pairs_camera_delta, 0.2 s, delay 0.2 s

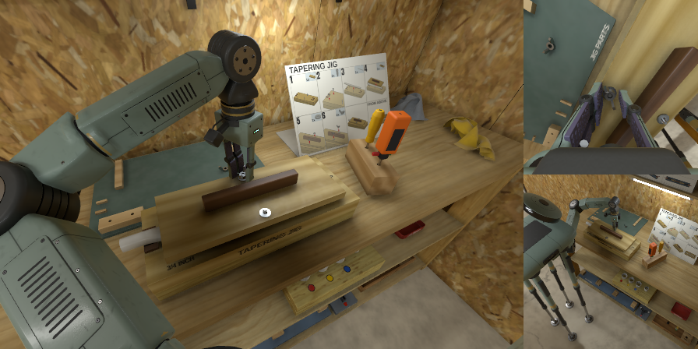R -44 -8 533, 0 75 66, 81 38 -44, 27. Base. Camera 476, 0 -75 -66

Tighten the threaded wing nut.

position x=+0 y=+0 z=+0 rotation rx=+0.0 ry=-1.4 rz=-1.2 grip=+23 | base forward=+0 left=+0 turn_left=+0.0
